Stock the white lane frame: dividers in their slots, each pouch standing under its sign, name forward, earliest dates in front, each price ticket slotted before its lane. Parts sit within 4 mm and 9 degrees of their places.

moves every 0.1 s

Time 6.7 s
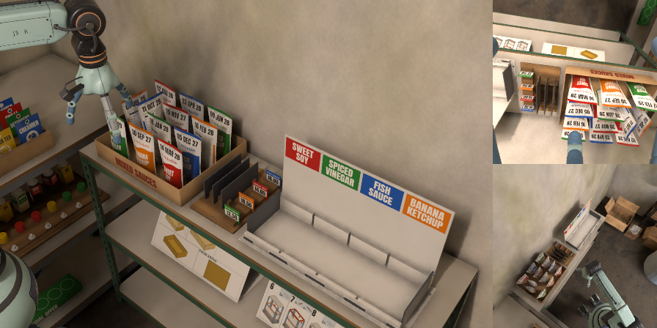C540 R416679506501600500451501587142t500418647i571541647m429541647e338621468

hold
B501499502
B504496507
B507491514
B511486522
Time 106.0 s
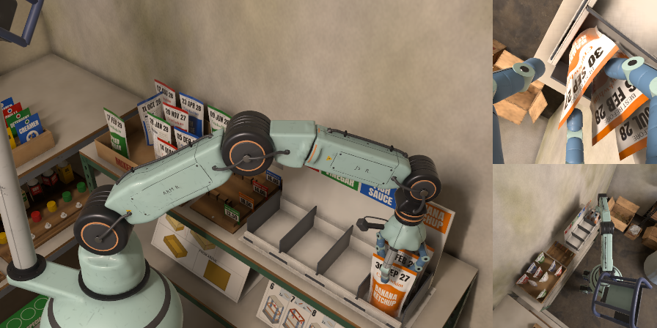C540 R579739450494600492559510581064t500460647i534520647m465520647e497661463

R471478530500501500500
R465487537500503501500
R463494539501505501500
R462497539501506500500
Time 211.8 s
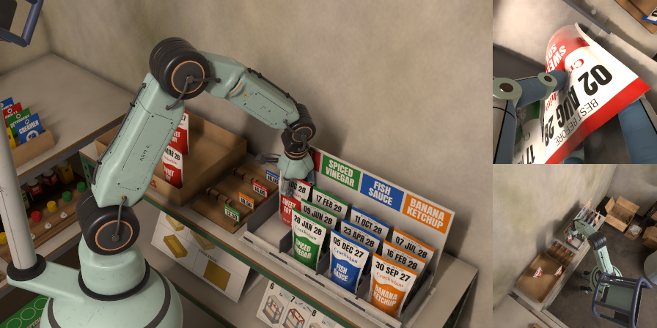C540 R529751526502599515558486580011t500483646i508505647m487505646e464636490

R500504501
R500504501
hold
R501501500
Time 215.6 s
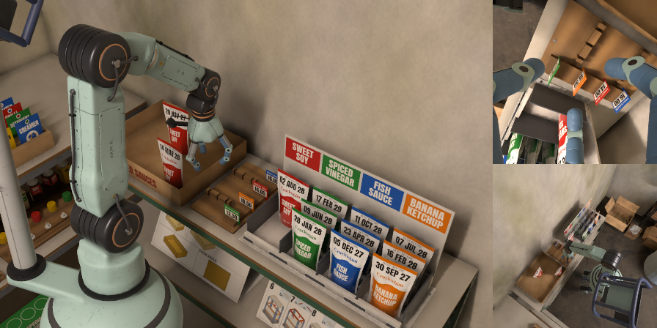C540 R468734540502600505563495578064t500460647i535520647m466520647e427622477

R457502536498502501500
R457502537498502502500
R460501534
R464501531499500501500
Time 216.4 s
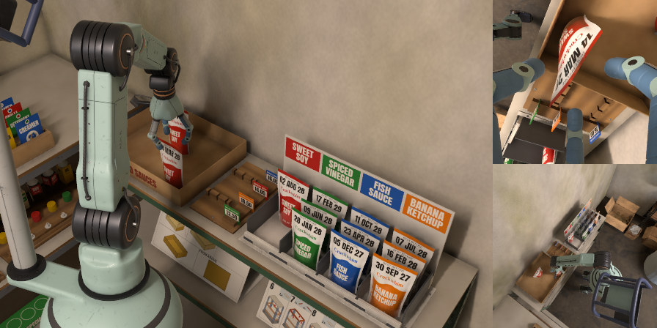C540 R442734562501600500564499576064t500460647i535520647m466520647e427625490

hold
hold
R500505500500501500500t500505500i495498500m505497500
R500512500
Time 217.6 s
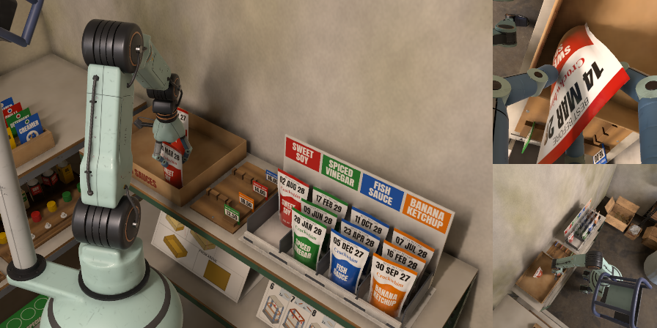C540 R442753562500600501566499575036t500474647i523513647m478513647e430630501

Rt500505500i495497500m505497500
Rt500505500i495497500m505497500
Rt500505500i495497500m505497500
Rt500506499i495497499m506497499
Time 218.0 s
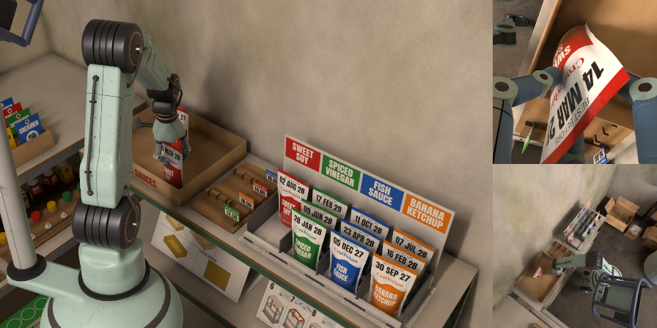C540 R442753562500600502566498575027t500478647i519511647m482511648e430630500

Rt500506499i494496499m507496499
Rt500507499i494496499m507496499
Ri494496499
Rt500507499i494496499m504498498
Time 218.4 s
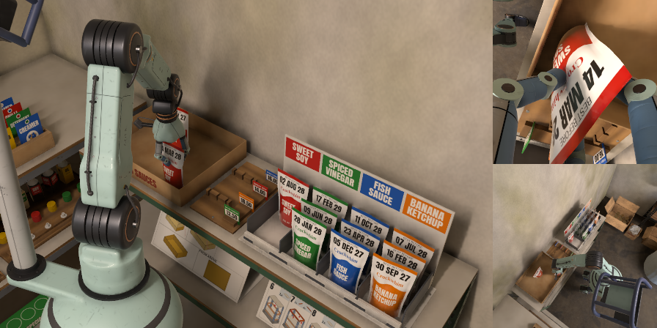C540 R442753562501600502566498575020t500482648i516509648m485509649e430630500

Rt500501499i493496499m503498498
Rt500501499i493496499
Rt500504499i496497498m505497498
Rt500509497i493495495m509495496
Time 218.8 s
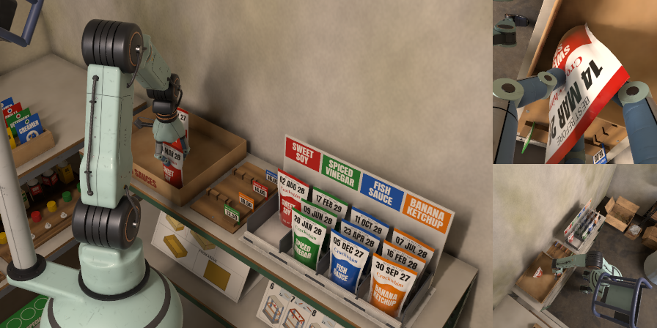C540 R442753562500600502566498575017t500482648i512508648m485509648e430630500

Rt500511496i492494494m510494495
hold
Ri494495496
R500495500
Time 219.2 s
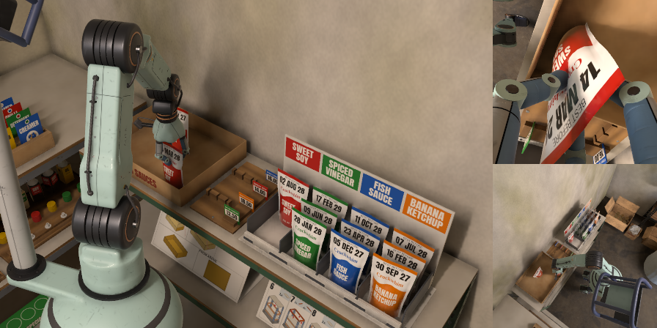C540 R442753562500600501566499575011t500485647i510507646m489507646e430630500

R500488500
R500477500
R500465500
R505460497
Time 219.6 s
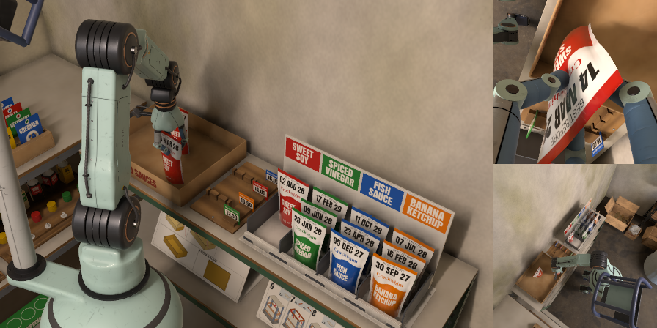C540 R442741562501600502566498575011t500485647i510507646m489507646e428627494

R513464493
R524470486
R535478479
R542486474
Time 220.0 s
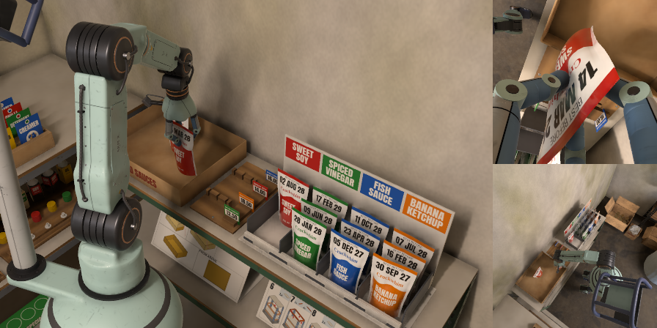C540 R454730554500600502566498575010t500485647i510507646m489507646e428624484

R545492473499499500500
R545495473
R545497473
R546498472499499499500
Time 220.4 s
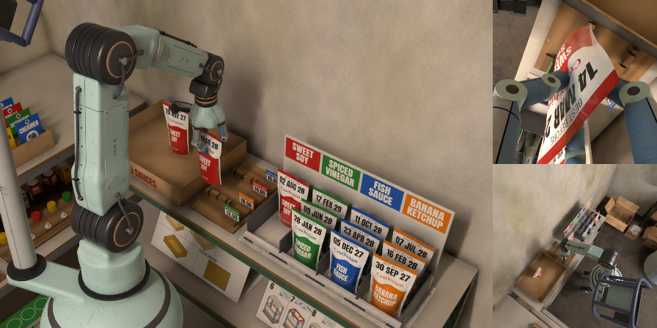C540 R473728542500600501565499576010t500485647i510507646m489507646e429623480

R546499472
R545499473500499500500
R546498473
R546499472499499499500
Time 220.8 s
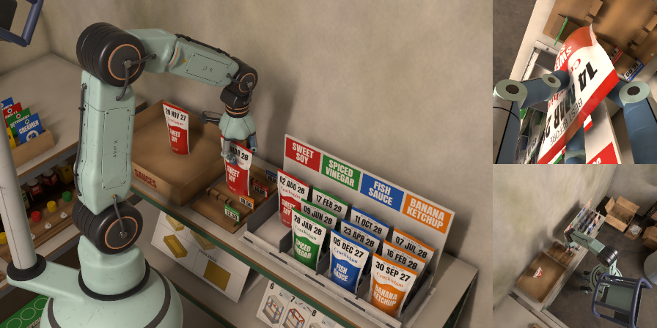C540 R493727530499600502564499577010t500485647i510507646m489507646e433623481

R546499472
R545502473499499499500
R545506473
R539514477
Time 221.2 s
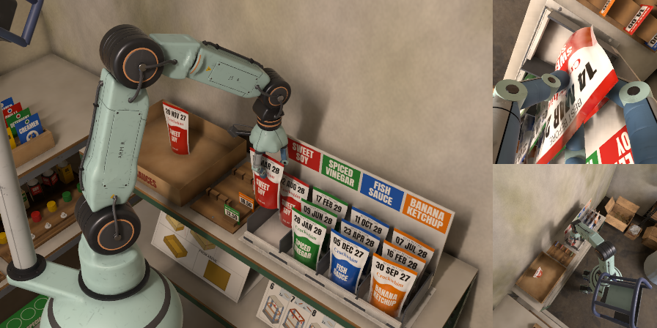C540 R512729518499600501563500578010t500485647i510507646m489507646e443626483

R531522482
R519530489
R508535495
R501532499
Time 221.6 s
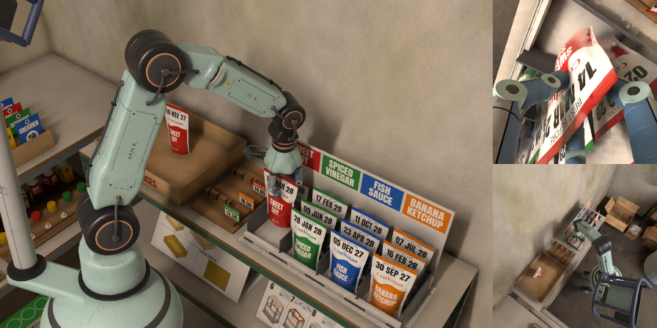C540 R519743513499600501563500578010t500485647i510507646m489507646e453630485

R500524500
R499514500
hold
R500500500
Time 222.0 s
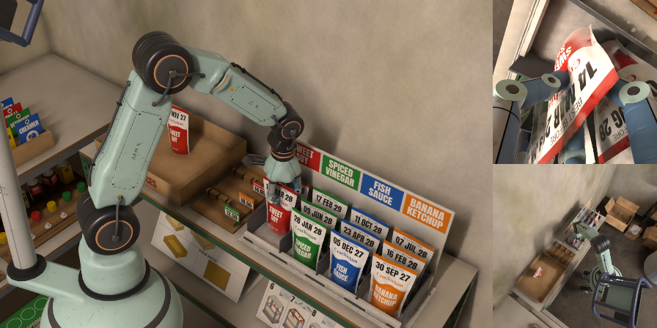C540 R519748513500600501563500578010t500485647i510507646m489507646e456632487

hold
hold
hold
hold
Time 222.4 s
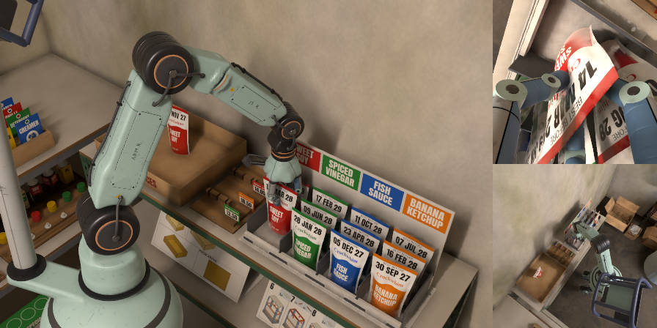C540 R519748513500600501563500578010t500485647i510507646m489507646e456632487

hold
hold
hold
hold
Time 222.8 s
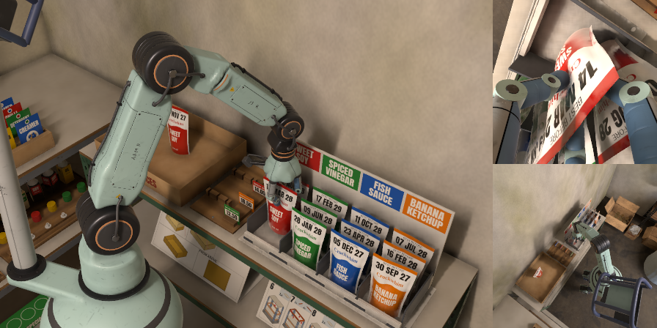C540 R519748513500600501563500578010t500485647i510507646m489507646e456632487

hold
R500500501
R501502502
R501504502
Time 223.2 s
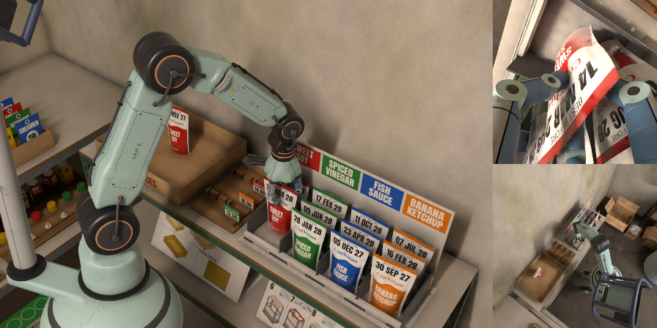C540 R520749514500600500563500578010t500485647i510507646m489507646e457632488

R501506502500501500500
R500507501
R500507500
R500507500
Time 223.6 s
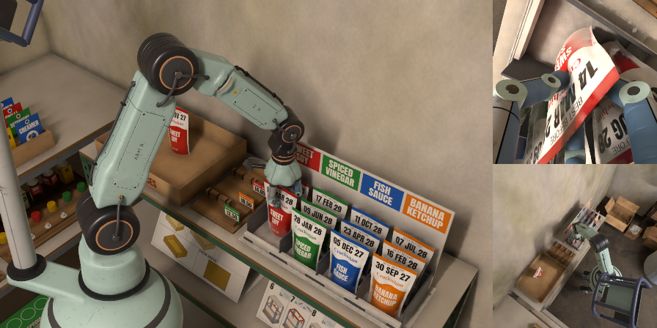C540 R520752514500600501564500577010t500485647i510507646m489507646e458633489

R500506500
hold
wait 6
R500500500
Rt500501498i499498498m501499498
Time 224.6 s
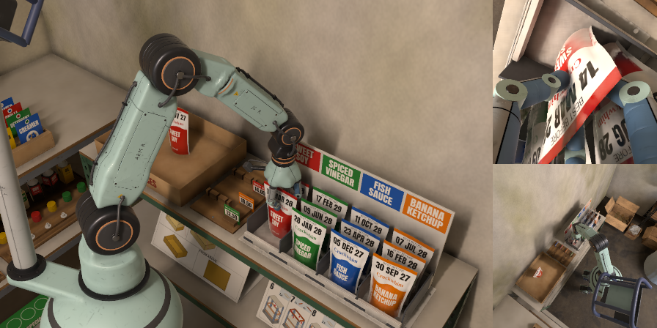C540 R520753514500600501564499577010t500486647i510507646m489507646e459634489

Rt500488500i512506501m489506501
Rt500478500i522512501m479512501
Rt500478500i523512501m478512501
hold
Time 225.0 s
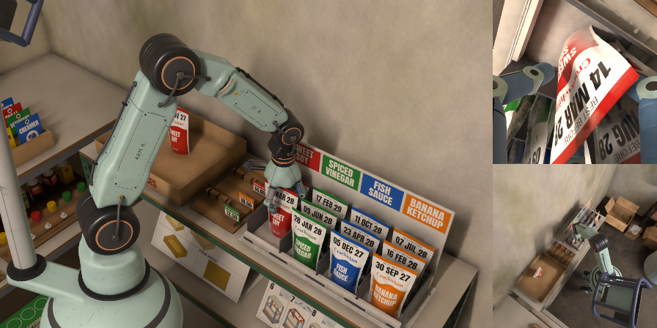C540 R520753514500600501564499577050t500466647i527517647m473517647e459634489

Rt500494499
Ri502501500
hold
R500494500
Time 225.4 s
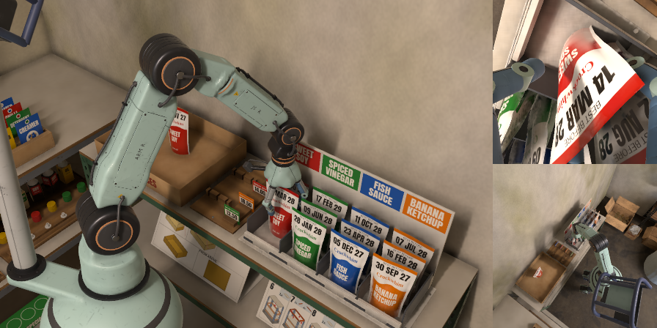C540 R520753514500600501564499577064t500460646i535520647m465520647e459634489

R500486500m500499500
R499476501
R498468503
R492467510
